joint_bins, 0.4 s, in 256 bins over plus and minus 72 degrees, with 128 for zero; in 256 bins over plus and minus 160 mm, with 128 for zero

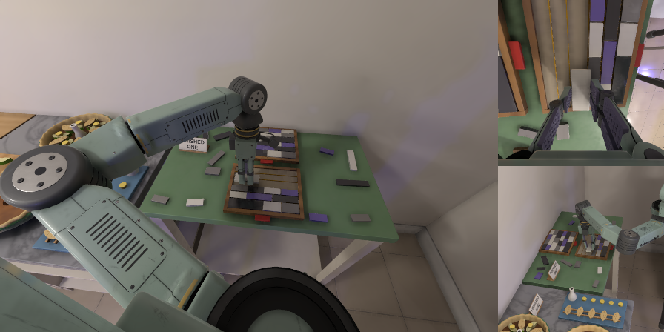R joints -86 101 82 117 71 96 42, 580 174 853, -12 -4 -99, -96 -26 12, 30. Torso joints 586. Base. Head 22 48. Camera 229 29 1314, 62 25 -74, 37 -93 0

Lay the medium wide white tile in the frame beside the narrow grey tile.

128 127 130 127 129 128 129 52 128 128 128 128 128 128
